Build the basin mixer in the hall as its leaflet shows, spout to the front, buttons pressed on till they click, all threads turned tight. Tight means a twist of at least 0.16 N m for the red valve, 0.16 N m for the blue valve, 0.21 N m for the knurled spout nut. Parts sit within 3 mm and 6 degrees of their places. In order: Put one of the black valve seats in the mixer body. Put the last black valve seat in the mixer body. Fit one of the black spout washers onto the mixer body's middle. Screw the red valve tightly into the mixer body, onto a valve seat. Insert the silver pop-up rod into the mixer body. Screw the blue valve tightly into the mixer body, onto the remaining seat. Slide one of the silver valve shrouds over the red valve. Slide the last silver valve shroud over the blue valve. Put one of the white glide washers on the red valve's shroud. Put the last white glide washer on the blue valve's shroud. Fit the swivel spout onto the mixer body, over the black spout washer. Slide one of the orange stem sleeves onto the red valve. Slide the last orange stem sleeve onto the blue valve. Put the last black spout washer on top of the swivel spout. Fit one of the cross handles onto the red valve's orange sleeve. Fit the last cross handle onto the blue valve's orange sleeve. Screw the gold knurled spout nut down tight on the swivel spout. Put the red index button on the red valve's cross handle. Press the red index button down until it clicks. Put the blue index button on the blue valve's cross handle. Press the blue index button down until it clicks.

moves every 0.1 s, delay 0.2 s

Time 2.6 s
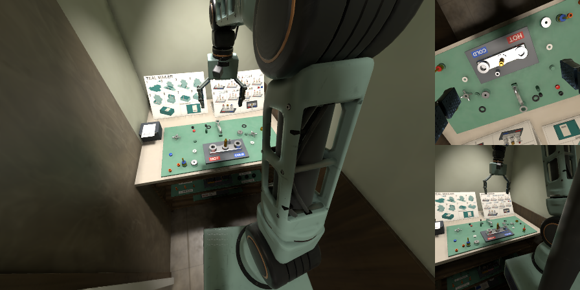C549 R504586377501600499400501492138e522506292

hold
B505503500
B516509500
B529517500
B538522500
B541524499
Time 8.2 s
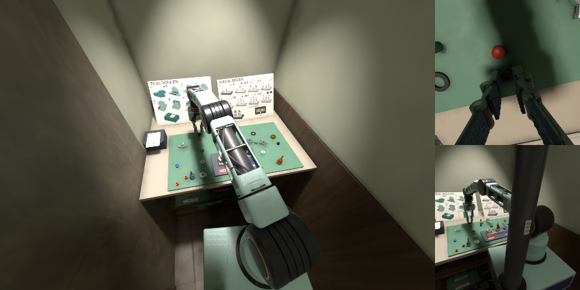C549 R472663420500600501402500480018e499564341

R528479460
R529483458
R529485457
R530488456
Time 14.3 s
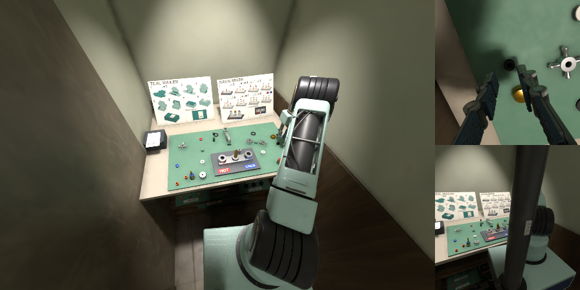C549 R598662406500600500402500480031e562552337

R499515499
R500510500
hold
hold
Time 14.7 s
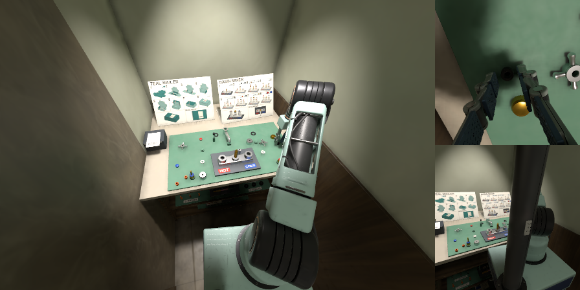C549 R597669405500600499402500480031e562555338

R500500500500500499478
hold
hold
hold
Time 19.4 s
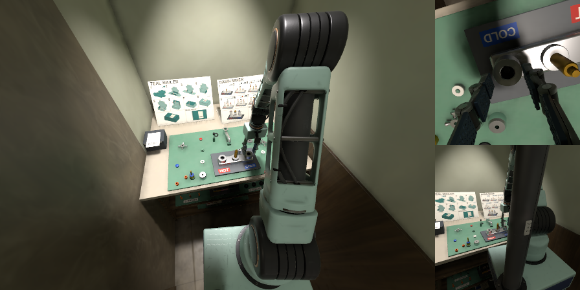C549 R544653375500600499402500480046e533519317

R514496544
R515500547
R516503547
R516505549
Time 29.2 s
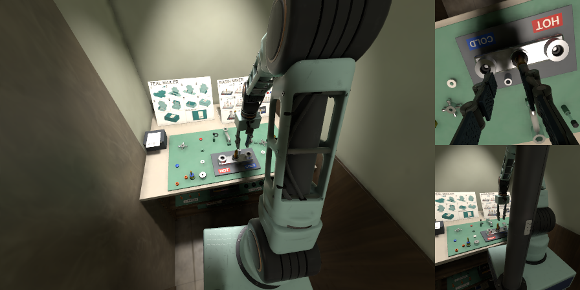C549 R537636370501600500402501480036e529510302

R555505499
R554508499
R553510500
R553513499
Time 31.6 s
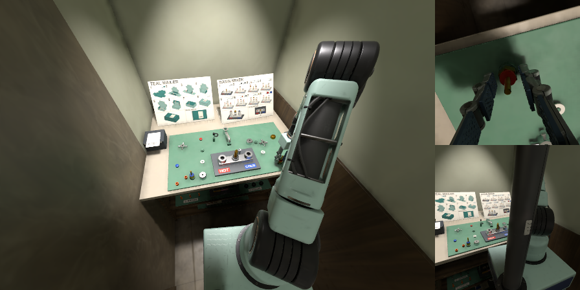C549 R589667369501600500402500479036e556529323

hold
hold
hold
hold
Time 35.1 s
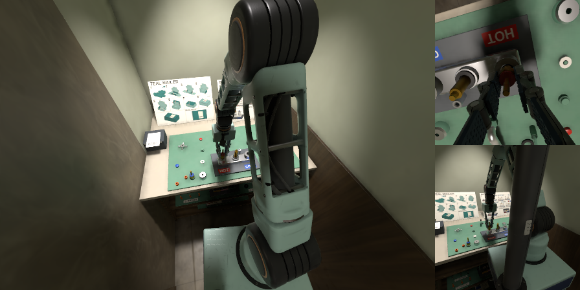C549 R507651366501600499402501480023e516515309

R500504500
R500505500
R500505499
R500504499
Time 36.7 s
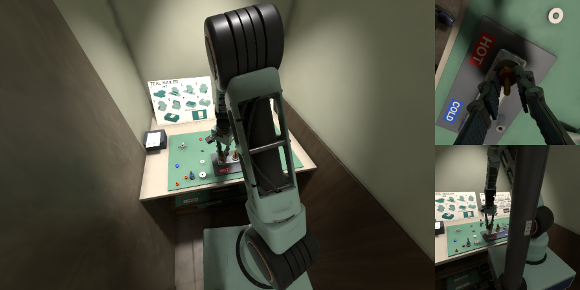C549 R507654366501600500431501572023e505518309

R498501500500553500500
R498501500500553500500
R498501501501553500500
R498501501501553500500
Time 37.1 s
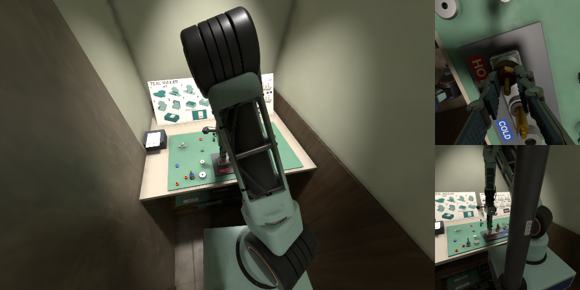C549 R507654366501600499513501599023e498520307

R498501501500554500500e477510496
R498501501501554500500
R498501501501551500500
R498501502500542501500
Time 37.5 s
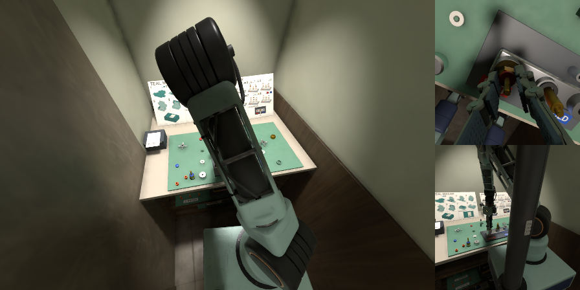C549 R507654366501600499580500560023e489524305

R498501502501531500510
R498501502501517500500
hold
hold
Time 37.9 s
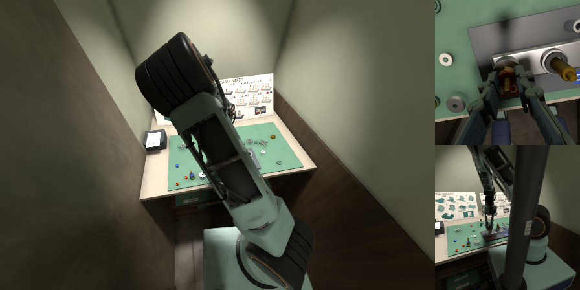C549 R507654366501600500598499519027e484526304

R500500499500498500500
R500500499500489500500
R500500500500476500500
R501500500500462500500
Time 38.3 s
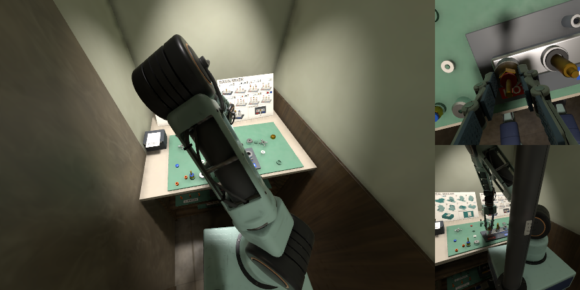C549 R507655366501600500598499520033e485526304

R501500500500450500500
R500500500500446500500
R500500500500444500500
R500500500500444500500
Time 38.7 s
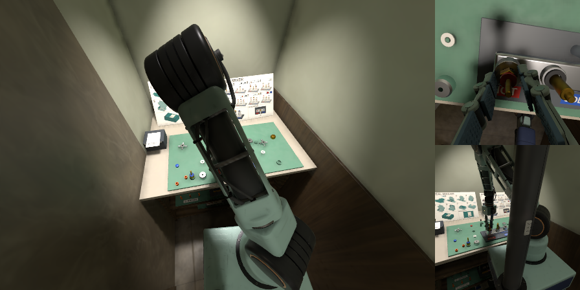C549 R507655366501600500560500580033e493522306

R500500500500445500500
R500500500500445499500
R500499500500445499500
R501499500500445500500
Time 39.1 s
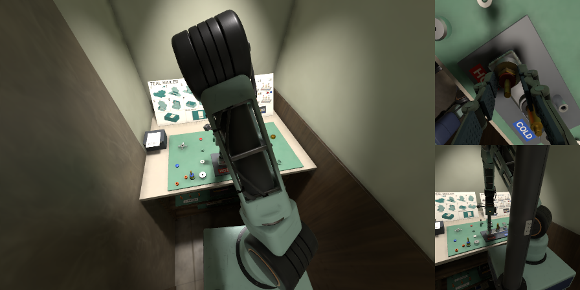C549 R507655366501600500481500598033e501519308

R501500500499445500500
R500500500499444500500
R500500500500446500500
R501500500500446500500
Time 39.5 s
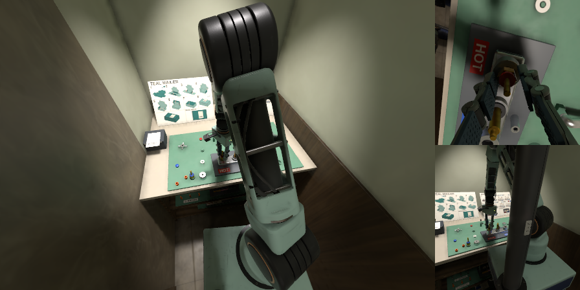C549 R507655366501600499414501551033e509517310

R500500500500445500500
R500500500500444500500
R500500500500444500500
R501500500499445500500
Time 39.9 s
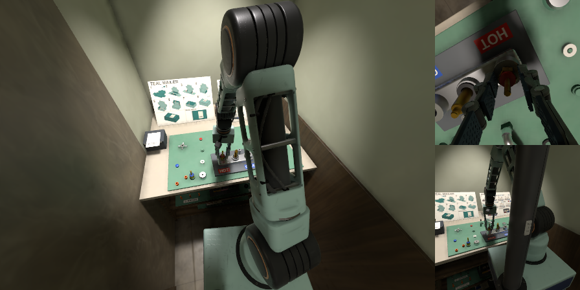C549 R507655366501600500402501481033e517517311

R500500500499444499500
R500501500500445500500
R500500500500445500500
R501500500500445500500e513501503
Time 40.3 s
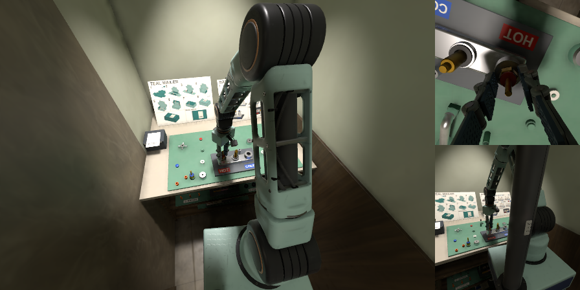C549 R507655366501600500449500414033e524517313

R500500500500445500500
R500500499499445500500
R501500499499445500500
R501501500500445500500
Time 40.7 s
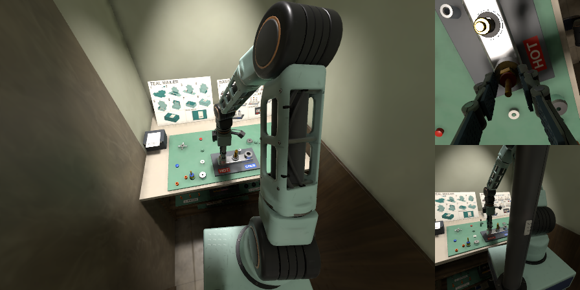C549 R507655366501600500529500404033e530518315

R500501500500444500500
R500500500500444500500
R500500500499447500500
R500500500499457500500
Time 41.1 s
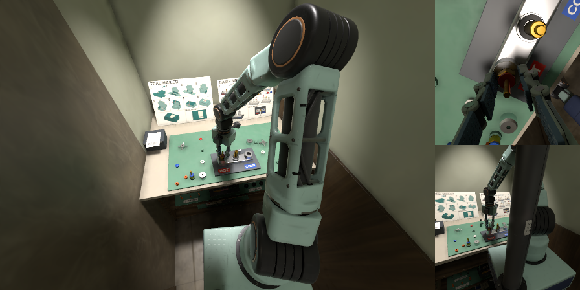C549 R507655366501600500595499468033e538519317

R500500501500469500500
R500500500500483500500
hold
R500500500
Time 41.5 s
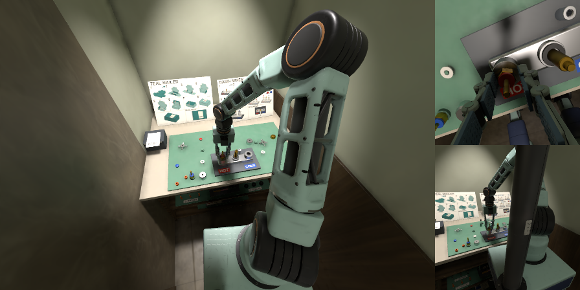C549 R507655366501600500599499516033e543521318

R500500500500500500479
hold
R500500500
hold
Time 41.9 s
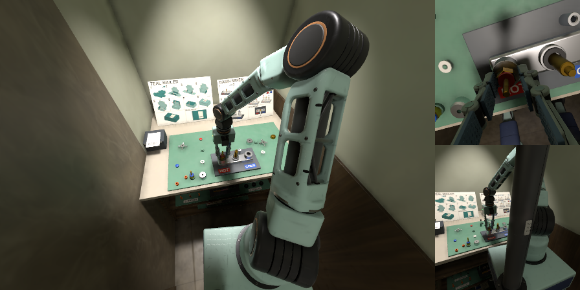C549 R507655366501600500599499517027e543521318

hold
hold
hold
hold
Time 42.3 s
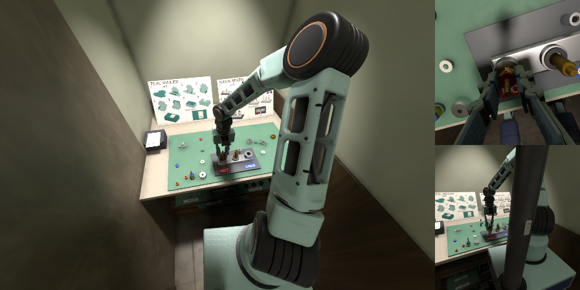C549 R507655366501600500599499517023e543521318

R502500500500512500500
R502500500500526500500
R501500500501540500500
R501500500501550500500
R501500500500555500500
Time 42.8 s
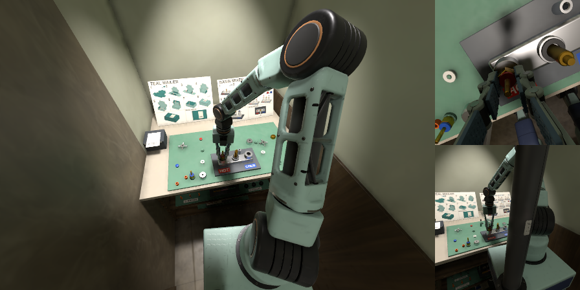C549 R507655366501600500596499473023e540520317

R501500500500555500500
R501500500501556500500
R501500500501556500500
R501500500500556500500
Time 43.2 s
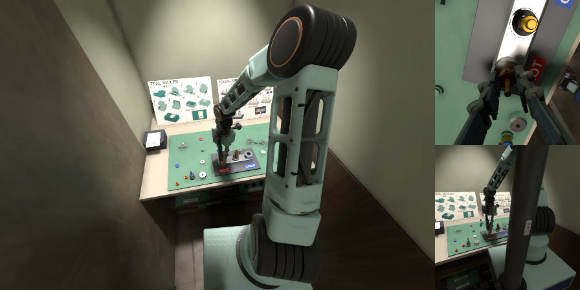C549 R507655366500600500553499415023e533518315

R501500500500556500500
R500500500501555500500
R500500500500555500500
R500500501500555500500
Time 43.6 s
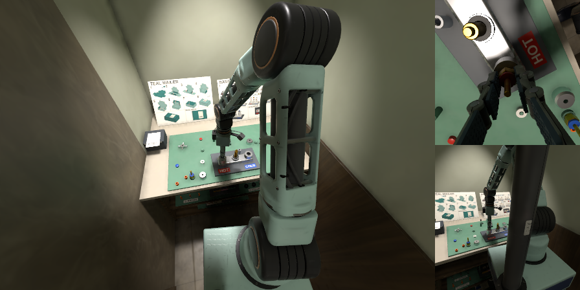C549 R507655366500600499463500407023e525517314

R500500501501556499500
R500500501500555500500e479500495
R500500501500555500500
R500500501501554499500
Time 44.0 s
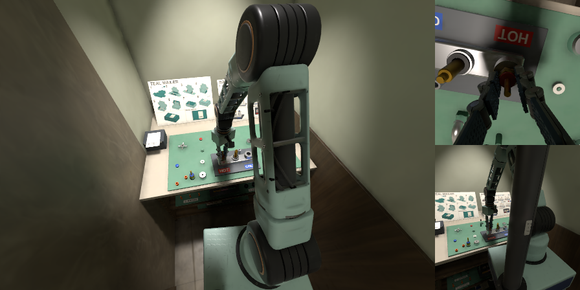C549 R507655366500600499406500466023e518517312

R500500501501555500500
R500500501500556500500
R499500501500555500500
R499500501500555500500
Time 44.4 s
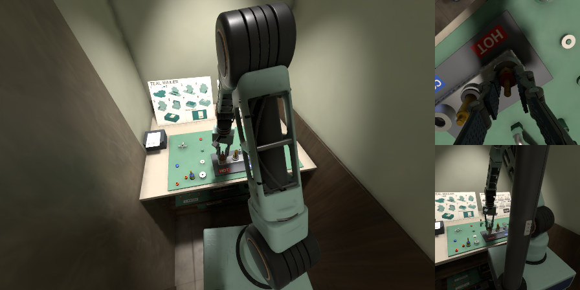C549 R507655366500600499407501537023e510517310

R499500501500555500500
R499500501500555500500
R499500501500555500500
R499500501500556500500
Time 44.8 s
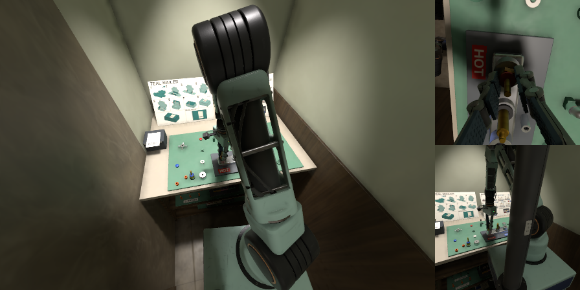C549 R507655366500600499465501594023e502519308

R499500501500556500500
R499500501500555500500
R499500501500555500500
R499500501500555500500
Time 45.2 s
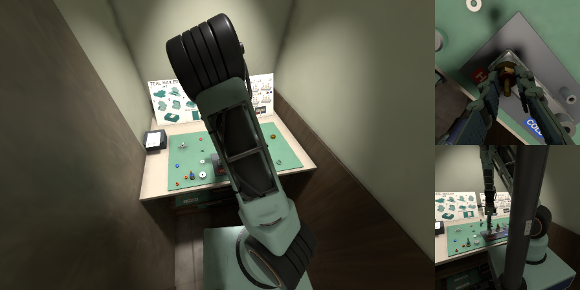C549 R507655366501600499547500588023e494522307

R498500501500552500500
R498500501500543500500e480510495
R498500501500531500510
R498500501500517500500
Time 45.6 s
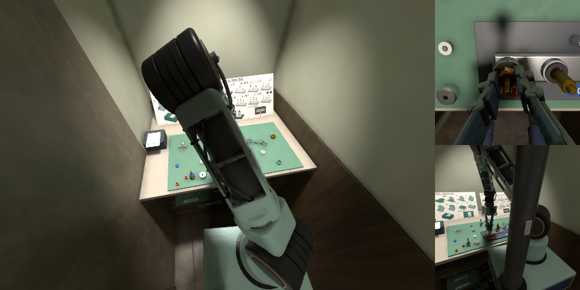C549 R507655366501600499597499526023e486526305

hold
hold
R501500499500497500500
R501500499500488500500
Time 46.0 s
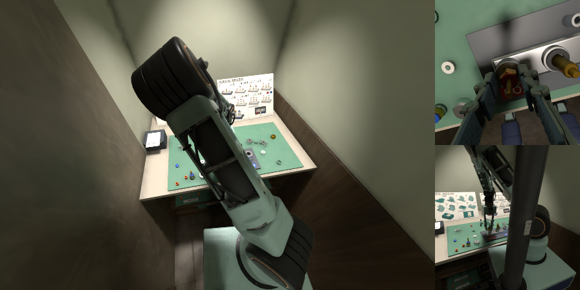C549 R507655367501600500599499517033e484527304

R500500499500476500500
R500500500500462500500
R500500500500451500500
R500500500500445500500
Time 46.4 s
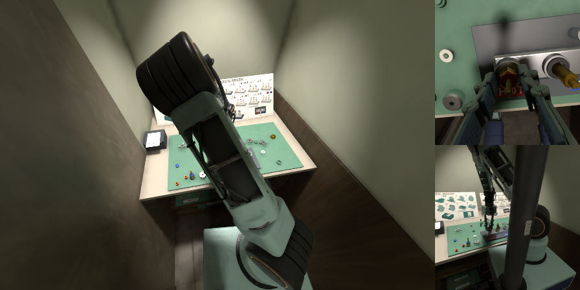C549 R507655366501600500582500557033e488525305

R501500500500444500500
R501500500500445500500
R500500500500445500500
R500500500500444500500
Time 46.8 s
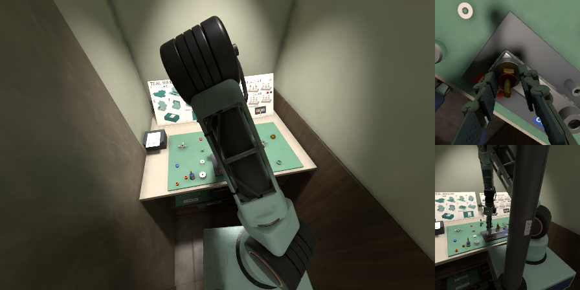C549 R507655366501600500523500597033e497521307

R500500500500444500500
R500499500500444500500
R501499500500444500500
R500500500500446500500
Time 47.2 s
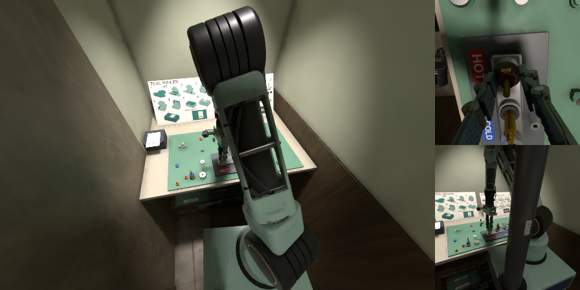C549 R507655366501600500434501575033e505518309

R500500500500445500500
R500500500500446499500
R501500500500445499500
R500500500499445500500
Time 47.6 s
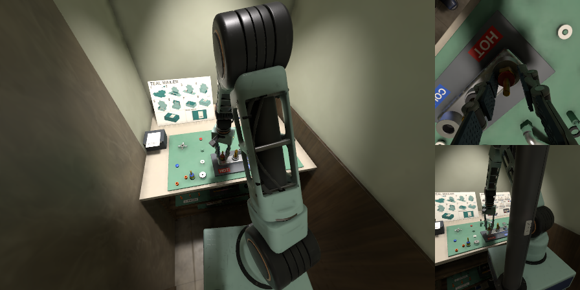C549 R507655367501600500400501501033e512517311

R500500499499446500500
R500500500500445500500
R500500500500445500500
R501500500499445500500
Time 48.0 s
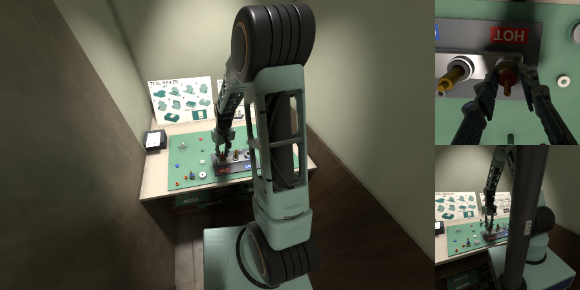C549 R507655366501600500425501434033e520517312

R501500500499444500500
R500500500500444500500
R500501499500445500500
R500501500500444500500
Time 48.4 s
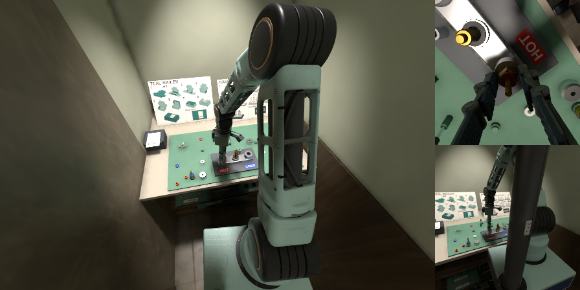C549 R507655366501600500509500400033e527517314

R501500500499445500500
R501500500499445500500
R500500500500445500500e515503504
R500500500500444500500
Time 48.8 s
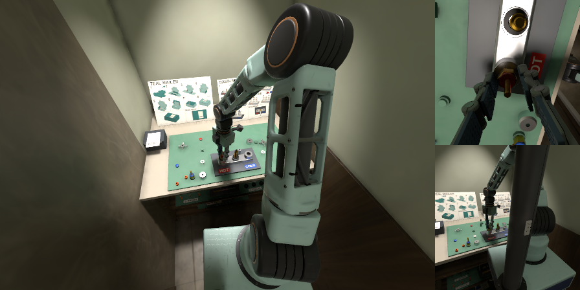C549 R507655366501600499573499432033e535519316

R500500499499447500500
R500501500499457500500
R500501500500469500500
R500500500500483500500
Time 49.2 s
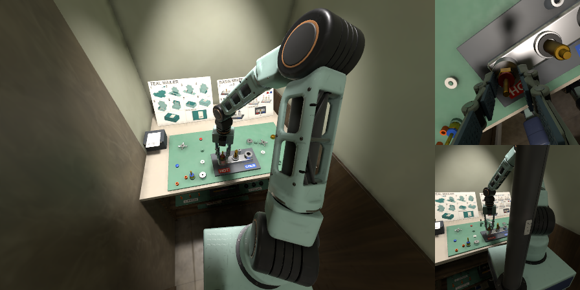C549 R507655366501600499600499507033e542521318

hold
hold
R500500500500501500479
hold
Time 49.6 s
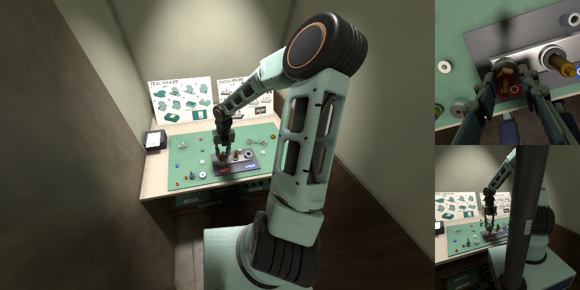C549 R507655366501600500599499517033e543522319

hold
R502500500500500500500
hold
hold
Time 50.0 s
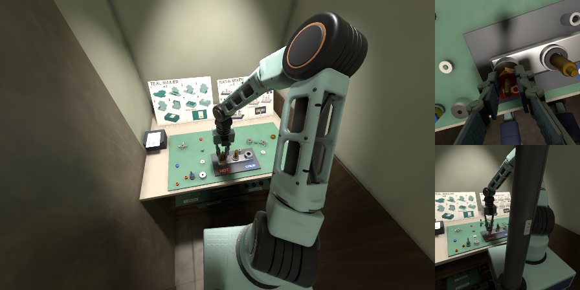C549 R507655366501600500599499517023e543521319

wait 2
R502500500500512500500
R502500500500525500500
R501500500500540500500
R501500500500550500500
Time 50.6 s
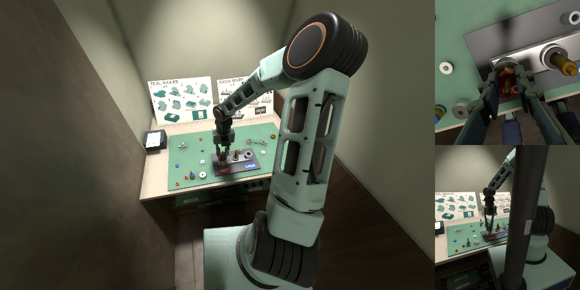C549 R507655366501600500600499499023e542521318

R501500500501556500500
R501500500501556500500
R501500500501556500500
R501500500501555500500
